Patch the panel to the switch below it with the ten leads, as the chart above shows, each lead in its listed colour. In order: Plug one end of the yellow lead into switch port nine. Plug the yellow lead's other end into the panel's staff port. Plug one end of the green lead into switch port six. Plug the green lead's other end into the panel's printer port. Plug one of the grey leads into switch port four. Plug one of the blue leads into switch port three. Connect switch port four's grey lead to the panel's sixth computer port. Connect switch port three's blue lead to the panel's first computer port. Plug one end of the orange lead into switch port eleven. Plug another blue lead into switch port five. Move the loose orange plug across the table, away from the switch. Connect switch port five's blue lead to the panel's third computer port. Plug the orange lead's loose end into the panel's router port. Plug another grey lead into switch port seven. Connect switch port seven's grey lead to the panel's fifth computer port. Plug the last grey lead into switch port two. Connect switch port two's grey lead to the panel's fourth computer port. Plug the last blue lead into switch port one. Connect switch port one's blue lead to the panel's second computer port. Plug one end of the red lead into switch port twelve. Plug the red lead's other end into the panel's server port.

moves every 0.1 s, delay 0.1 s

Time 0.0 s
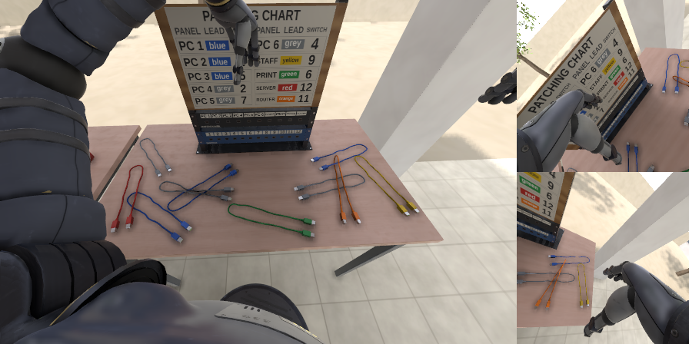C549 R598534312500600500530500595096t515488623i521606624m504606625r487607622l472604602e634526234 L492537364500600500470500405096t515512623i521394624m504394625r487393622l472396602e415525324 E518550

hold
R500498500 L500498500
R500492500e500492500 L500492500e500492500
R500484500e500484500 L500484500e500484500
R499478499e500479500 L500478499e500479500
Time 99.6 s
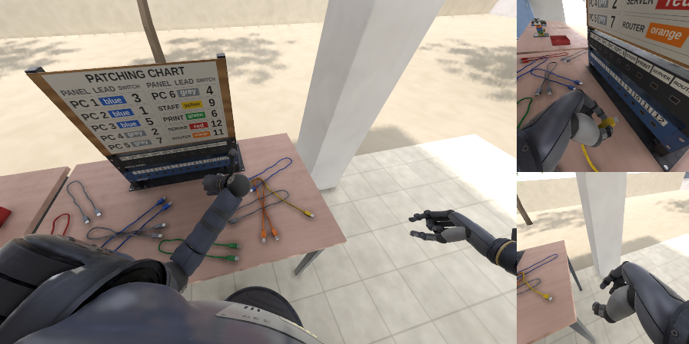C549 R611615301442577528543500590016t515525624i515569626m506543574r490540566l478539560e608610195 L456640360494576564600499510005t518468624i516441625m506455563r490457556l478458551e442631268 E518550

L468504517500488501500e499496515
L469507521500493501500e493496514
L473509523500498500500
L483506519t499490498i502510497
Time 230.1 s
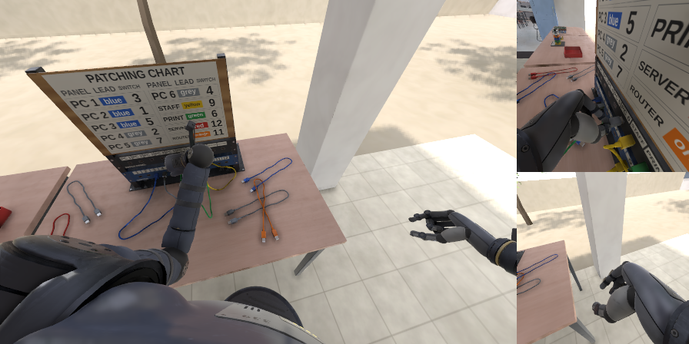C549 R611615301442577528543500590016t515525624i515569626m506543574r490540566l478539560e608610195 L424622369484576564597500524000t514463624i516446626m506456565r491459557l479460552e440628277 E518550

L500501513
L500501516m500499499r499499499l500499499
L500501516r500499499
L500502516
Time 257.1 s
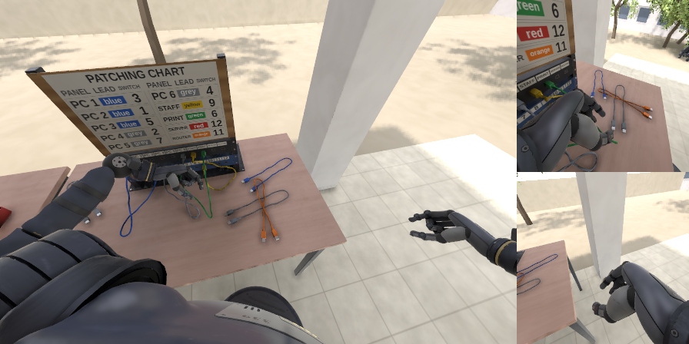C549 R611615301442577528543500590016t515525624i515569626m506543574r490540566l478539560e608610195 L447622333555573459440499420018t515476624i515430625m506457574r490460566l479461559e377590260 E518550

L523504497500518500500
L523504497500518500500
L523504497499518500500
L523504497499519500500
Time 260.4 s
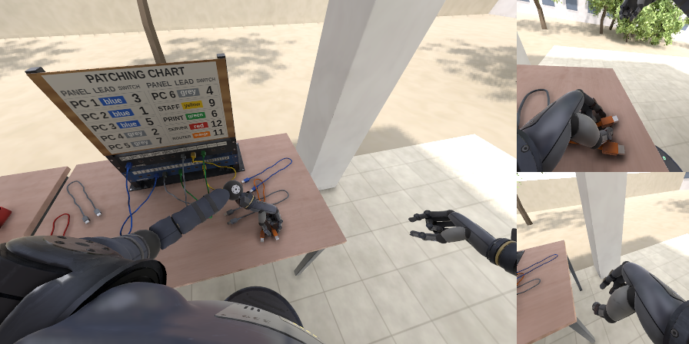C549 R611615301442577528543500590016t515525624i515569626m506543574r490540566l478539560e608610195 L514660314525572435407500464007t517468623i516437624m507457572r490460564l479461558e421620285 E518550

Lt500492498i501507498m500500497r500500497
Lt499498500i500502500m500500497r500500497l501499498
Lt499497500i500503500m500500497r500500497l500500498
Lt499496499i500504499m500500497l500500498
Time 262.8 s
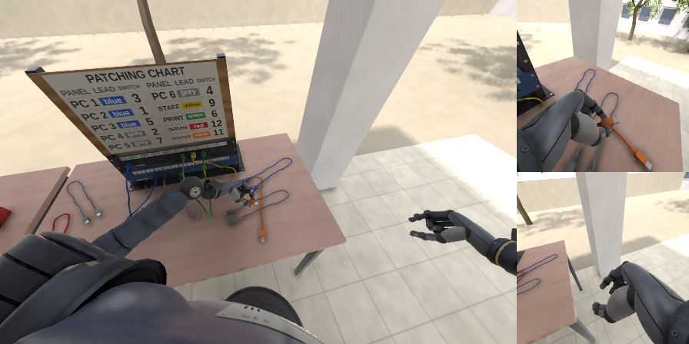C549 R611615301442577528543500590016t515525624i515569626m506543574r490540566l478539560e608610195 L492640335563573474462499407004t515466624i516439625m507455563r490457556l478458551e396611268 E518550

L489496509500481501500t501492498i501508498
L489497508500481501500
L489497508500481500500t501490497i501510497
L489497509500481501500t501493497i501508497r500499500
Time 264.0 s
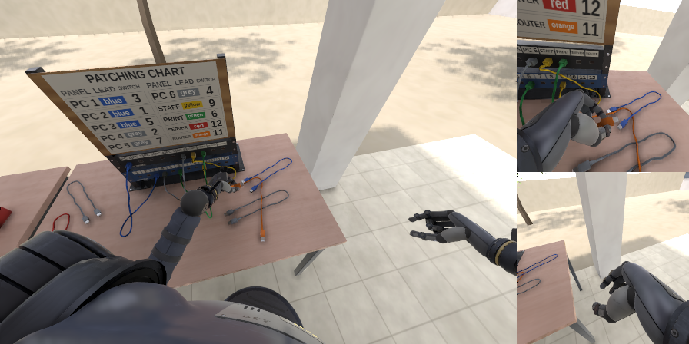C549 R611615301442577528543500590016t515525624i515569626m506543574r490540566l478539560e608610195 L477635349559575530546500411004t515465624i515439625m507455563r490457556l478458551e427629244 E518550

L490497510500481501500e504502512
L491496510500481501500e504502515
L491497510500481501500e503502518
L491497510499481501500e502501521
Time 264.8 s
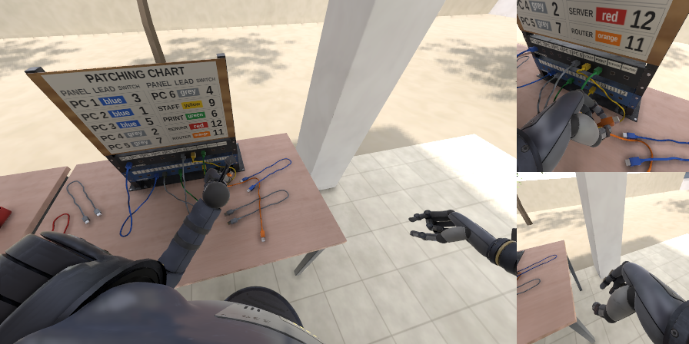C549 R611615301442577528543500590016t515525624i515569626m506543574r490540566l478539560e608610195 L468633358533575557586500449004t515465623i515439625m507455563r490457556l478458551e432630257 E518550

L492498512499481500500e511499526
L492498512500482500500e516499523
L491499512499482501500e522500519
L492500511499481500500e525499519
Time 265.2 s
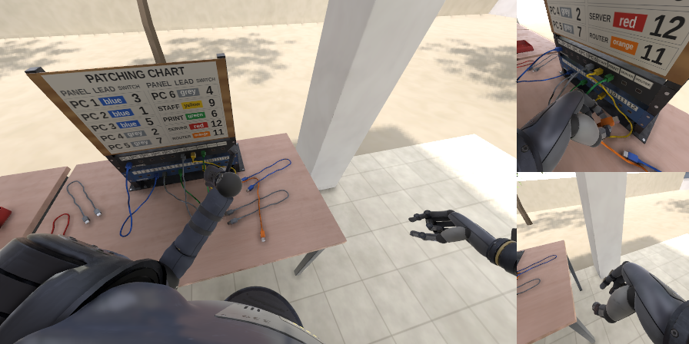C549 R611615301442577528543500590016t515525624i515569626m506543574r490540566l478539560e608610195 L463632364516576563597500476004t515465623i515439625m507455563r490457556l478458551e438630268 E518550

L493500512500481500500
L493500513500481500500
L493502513499481500500
L493504513499483500500
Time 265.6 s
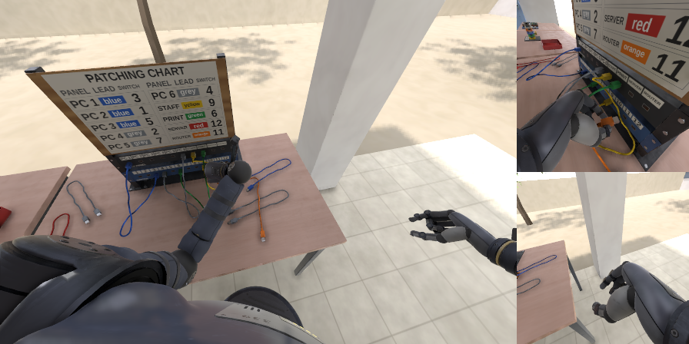C549 R611615301442577528543500590016t515525624i515569626m506543574r490540566l478539560e608610195 L459632369497576565600500505004t516465623i515439625m507455563r490457556l478458551e448629276 E518550

L494506514500488501500
L495507512500493501500
L497505507
hold
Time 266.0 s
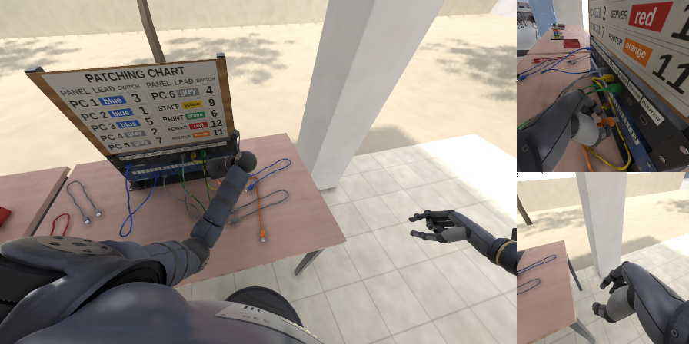C549 R611615301442577528543500590016t515525624i515569626m506543574r490540566l478539560e608610195 L456634375484577562597501524004t516465623i515439625m507455563r490457556l478458551e455626283 E518550

L499500500
hold
L500501501
L502505504
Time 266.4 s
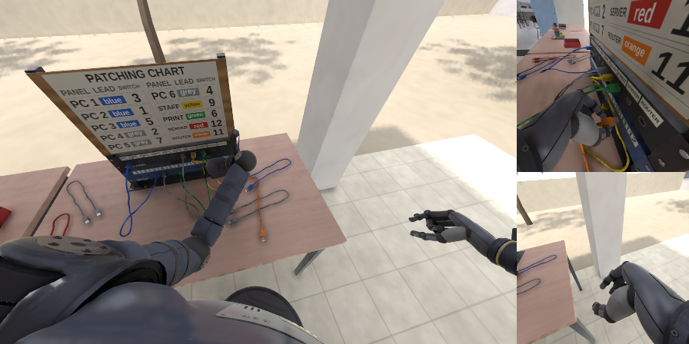C549 R611615301442577528543500590016t515525624i515569626m506543574r490540566l478539560e608610195 L456635375484577562597501524004t516465623i515439625m507455563r490457556l478458551e455626284 E518550

L503510508
L503513507
L503514504
L501513501500500499500
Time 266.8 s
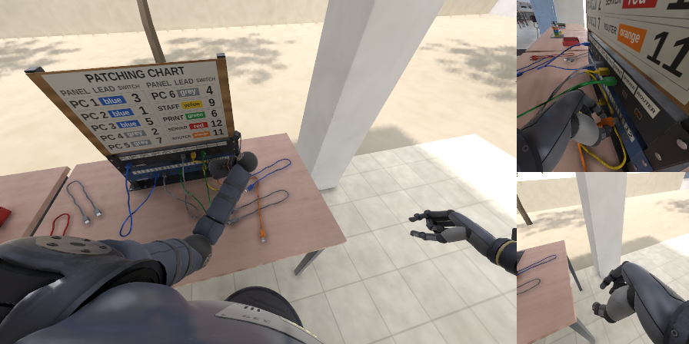C549 R611615301442577528543500590016t515525624i515569626m506543574r490540566l478539560e608610195 L457639378484577562597501524004t516465623i515439625m507455563r490457556l478458551e456626285 E518550

L499510499
L497506499
L497503499
L498501500t499494498
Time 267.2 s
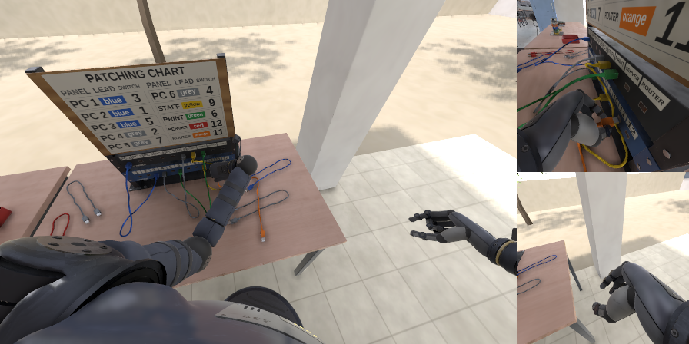C549 R611615301442577528543500590016t515525624i515569626m506543574r490540566l478539560e608610195 L456643378484577562597500524004t516465623i515439625m507455563r490457556l478458551e456626284 E518550

L499500500
hold
hold
hold
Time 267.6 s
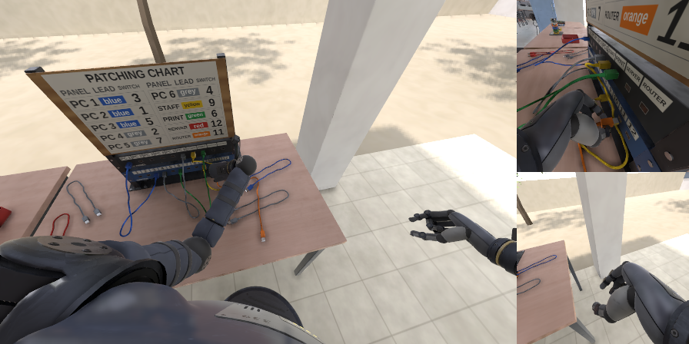C549 R611615301442577528543500590016t515525624i515569626m506543574r490540566l478539560e608610195 L456643378485577562597500524004t514465623i515439625m507455563r490457556l478458551e456626283 E518550

L499499499500500501500
L499498499
L500498500
L500499502
L499500503
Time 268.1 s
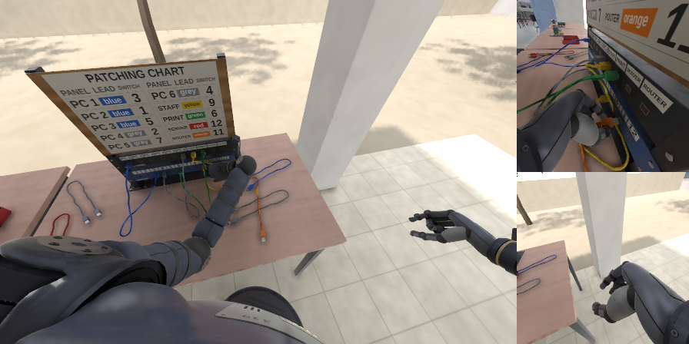C549 R611615301442577528543500590016t515525624i515569626m506543574r490540566l478539560e608610195 L456643378484577562597501524004t514465623i515439625m507455563r490457556l478458551e456626283 E518550

L499500504e497498505
L499500505t501494499
L499500506
L499500507
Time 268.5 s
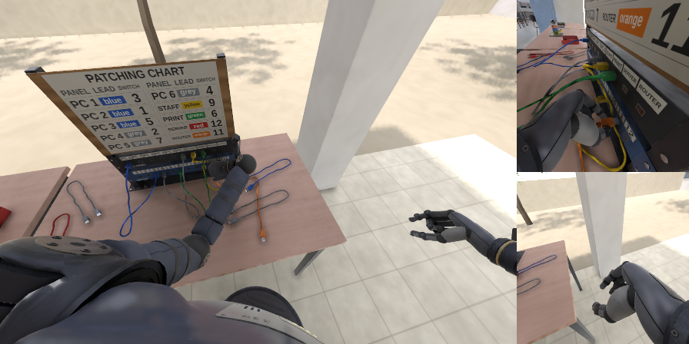C549 R611615301442577528543500590016t515525624i515569626m506543574r490540566l478539560e608610195 L455643379484577562597501524004t514465623i515439625m507455563r490457556l478458551e455626285 E518550

L500499507t502493498i501508498
L500500505t503491497i502510497
Lt503489496i502512496
Lt502487496i502514495
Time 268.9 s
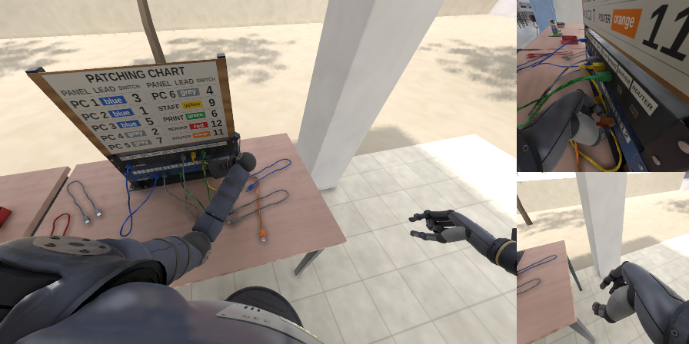C549 R611615301442577528543500590016t515525624i515569626m506543574r490540566l478539560e608610195 L455642381484577562597501524004t514465623i515438625m507455563r490457556l478458551e455625287 E518550

Lt503485495i503516494
Li503517494
Lt502490497i502512496m500500502r500501502l500501501
L500500501t501499500i500504499m500501507r500501504l501501503
Lt501505501i499498500r500504507l501502507
L500501499t501506501i499497501r500502508l500502505
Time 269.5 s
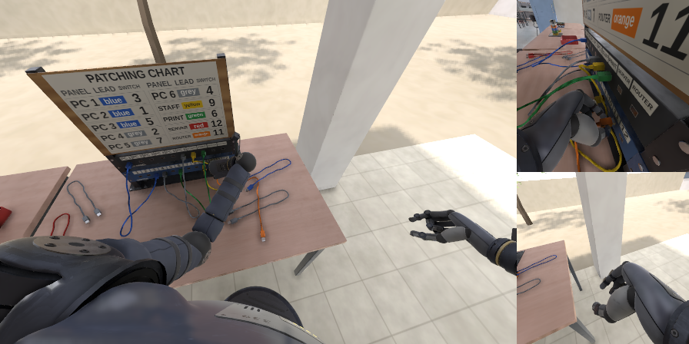C549 R611615301442577528543500590016t515525624i515569626m506543574r490540566l478539560e608610195 L455642381484577562597501524003t514465623i515439625m507455565r490458558l478459552e455625287 E518550

L501502491501500500500t502506501m499500502l500501503
L502504483t501503500i500499500m499500502l500500502
L501503486501500500500
Lt499499500m500500502r500500501
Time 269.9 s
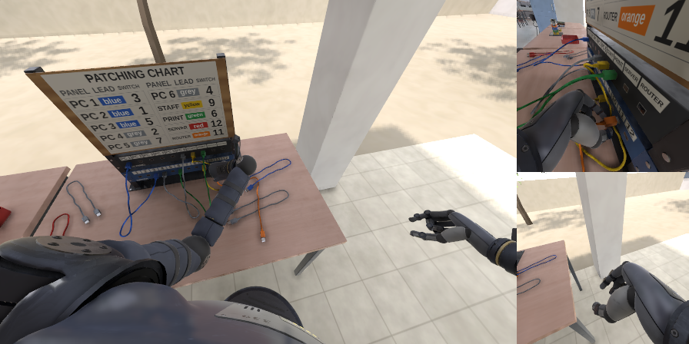C549 R611615301442577528543500590016t515525624i515569626m506543574r490540566l478539560e608610195 L456643378484576563597501524011t515471624i515435626m506456570r490460565l478461557e455626283 E518550

L500500500t500499500m500500502l500500501
Li500501500m500500502
Lm500500502l501500501
hold
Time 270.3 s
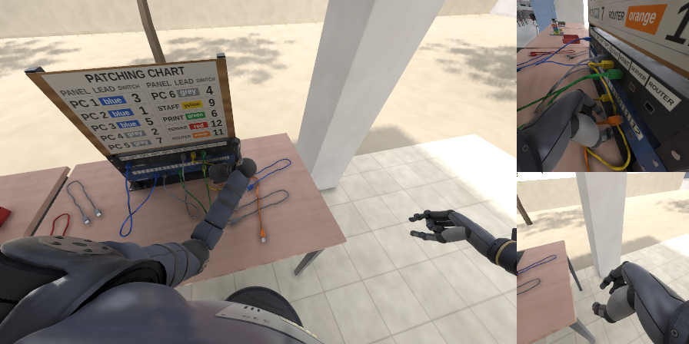C549 R611615301442577528543500590016t515525624i515569626m506543574r490540566l478539560e608610195 L456644376484576563597500524010t515470624i515436625m506456573r490460566l478461559e455627282 E518550

Lt500496500i500505500
L498500501
Lt500496500i501505500
Lt500496500i501505500
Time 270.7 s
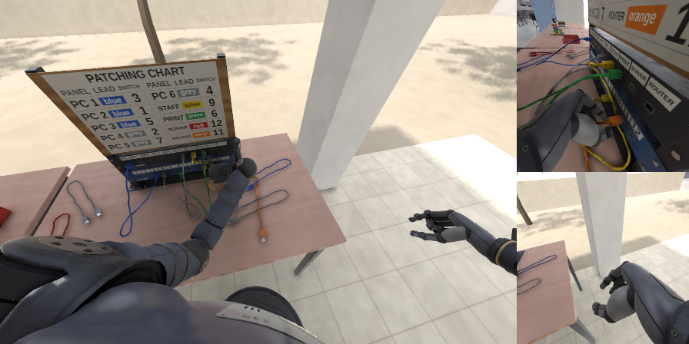C549 R611615301442577528543500590016t515525624i515569626m506543574r490540566l478539560e608610195 L455644377484576563597500524005t515468624i515439625m506456574r490460566l479461559e454627282 E518550

Lt500501500i501505500
Li500505500
Lt500495498i500505498r500500499
Lt501491498i501506497m500500498r500500497l500500498
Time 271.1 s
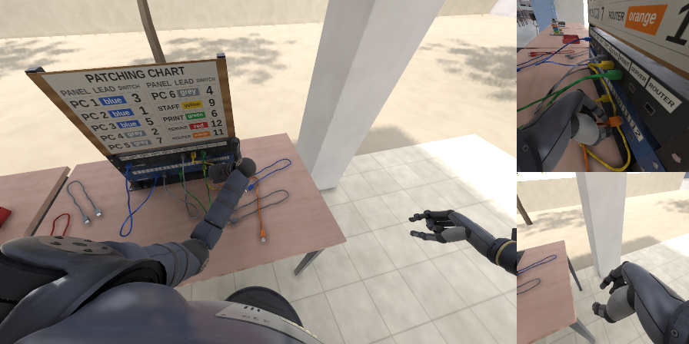C549 R611615301442577528543500590016t515525624i515569626m506543574r490540566l478539560e608610195 L455644377484576563597500524003t515467624i516444626m506456574r490460566l479461559e454627282 E518550

L500500502t501490498i501506497m500500497
L500499505t501491498i501507498m500500497r500500497l500500497
L500499508t501491498i501508498m500500497r500500497
L500499513t502491497i502510496m500500497r500500497l500500498
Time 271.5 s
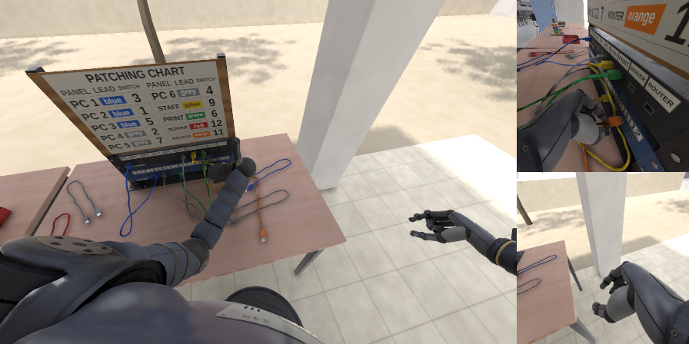C549 R611615301442577528543500590016t515525624i515569626m506543574r490540566l478539560e608610195 L455643377484576563597500524000t514463624i516444625m506456571r490460563l479460557e455627283 E518550

L500500515t502490497i502512496m500500497r500500497l500499498
L500500515t503489496i502513495m500500497r500499498l500499498
L500499515t503488496i502515495m500500497l500499498
L499499515t503487496i503516494r500499499
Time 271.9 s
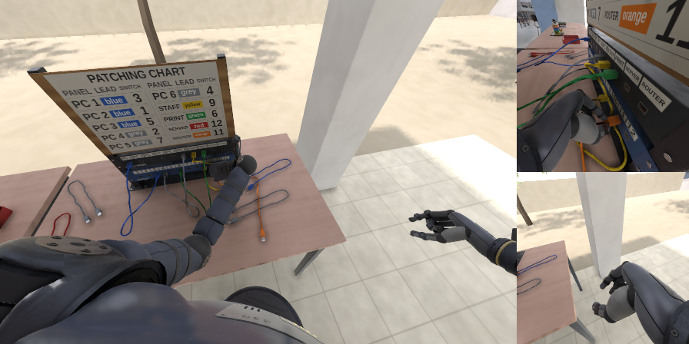C549 R611615302442576528543500590016t515525624i515569626m506543574r490540566l478539560e607610196 L455644380483576562597501525000t513462623i516444625m506456568r490460560l479460554e456626286 E518550

Lt503486495i503517493r499499499
Lt504485495i504518493
Lt504484494i504519492
L498499510t504487495i503517493
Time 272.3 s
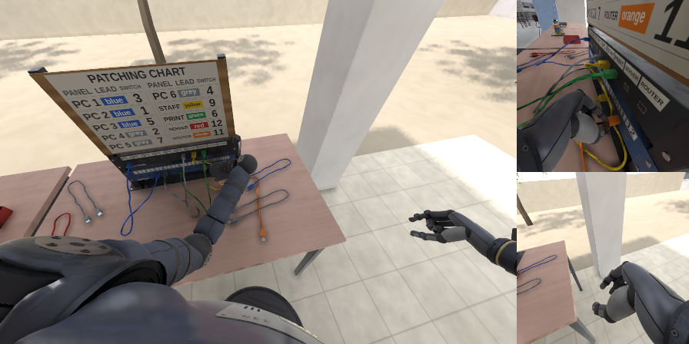C549 R611615302442576528543500590016t515525624i515569626m506543574r490540566l478539560e607610197 L456644380483577562597501526000t514461623i518444626m506456566r490458559l478459553e456626287 E518550

L498497505t500497498i497505497m500501504r500500502l501501502
L499495501t498509500i495491500m500500506r500501505l501502503
L501495496t501513501i498485501m500500506r500501504l500501503
L502487490t501514501i498484501m500500502e496501497
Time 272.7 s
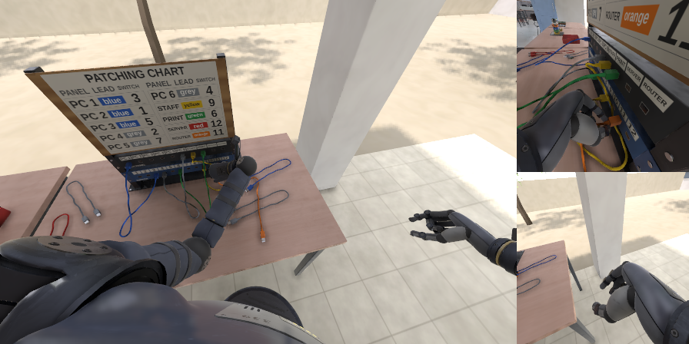C549 R611615301442577528543500590016t515525624i515569626m506543574r490540566l478539560e608610194 L456643377484576563597500525002t514466623i517442624m506456570r490459562l479461556e456626282 E518550

L504477482t500508501i498490501m500500502r500500502l500500502e496502495
L503472480500502500500t500502500i499497500m500500502
L502473484500506500500i500501500r500500502
L499479489500511500500r500500502l501500502
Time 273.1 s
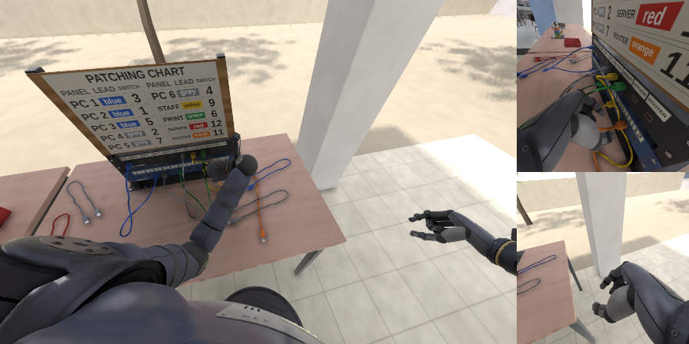C549 R611615301442577528543500590016t515525624i515569626m506543574r490540566l478539560e608610195 L457633371486576564598500522019t515476625i515429626m506456573r490459564l478461558e454627281 E518550

L498486493500515500500m500500501
L498491495500517500500
L498492496500518500500
L498491497500519500500e472501491
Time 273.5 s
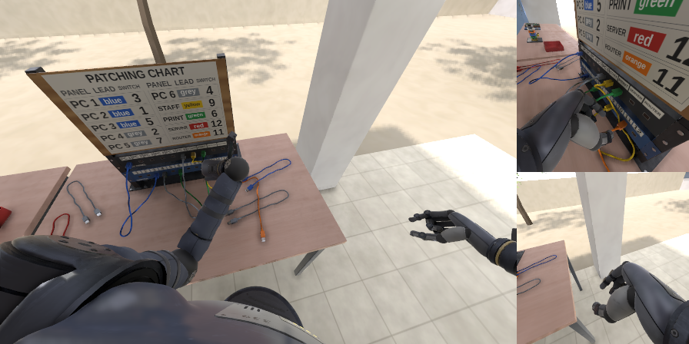C549 R611615301442577528543500590016t515525624i515569626m506543574r490540566l478539560e608610195 L457627368501576565600500499018t515476624i515430626m506456574r490459566l479461559e447629276 E518550

L498491497500519500500e471499492
L497492497500518500500e473498492
L497492497500518500500e473497492
L497491498500518500500e473495493
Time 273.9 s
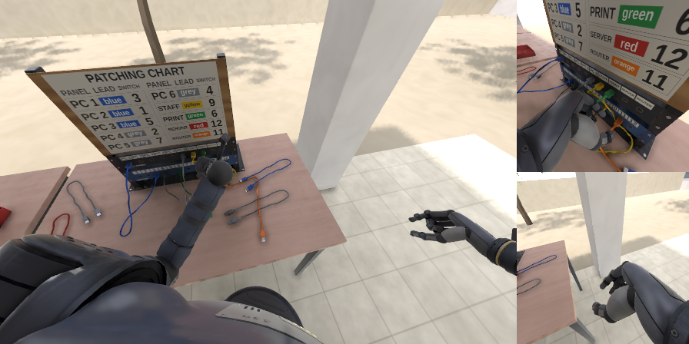C549 R611615301442577528543500590016t515525624i515569626m506543574r490540566l478539560e608610195 L457623366519576562596500471018t515476624i515431626m506456574r490459566l479461559e435629272 E518550

L498491498500518500500e473494494
L498491498500518500500e472493495
L497491499500518500500e471491496
L497491499499518500500
